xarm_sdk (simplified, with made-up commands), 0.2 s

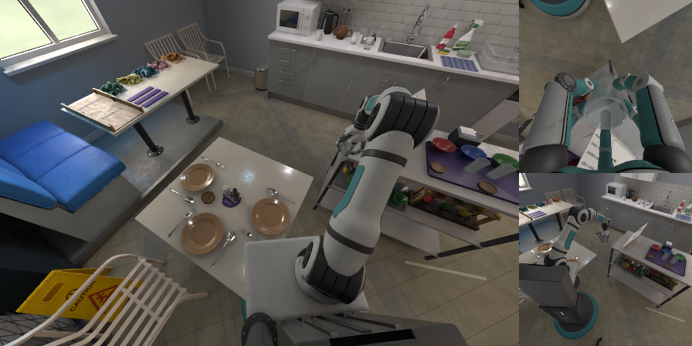R 602 -330 289, 0 -1 -100, 88 -47 0, 48, tips 0 -33 146, 31 -11 146, 19 26 146, -19 26 146, -30 -10 146. Base. Head -5 54. Camera 17 178 947, 58 -5 -81, -9 -100 0
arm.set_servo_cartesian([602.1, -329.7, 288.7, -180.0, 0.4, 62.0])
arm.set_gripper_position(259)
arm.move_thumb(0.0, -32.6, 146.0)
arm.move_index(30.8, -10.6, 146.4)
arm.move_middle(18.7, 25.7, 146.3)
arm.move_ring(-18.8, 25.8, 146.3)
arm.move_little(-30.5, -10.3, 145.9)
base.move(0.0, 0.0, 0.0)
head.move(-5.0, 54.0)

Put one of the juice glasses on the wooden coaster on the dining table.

arm.set_servo_cartesian([602.2, -329.5, 289.3, -180.1, 0.4, 62.0])
arm.set_gripper_position(181)
arm.move_thumb(0.0, -22.1, 141.7)
arm.move_index(16.4, -5.5, 139.9)
arm.move_middle(11.7, 12.7, 141.3)
arm.move_ring(-9.7, 14.8, 141.2)
arm.move_little(-16.5, -8.3, 140.9)
base.move(-7.3, 18.8, 7.3)
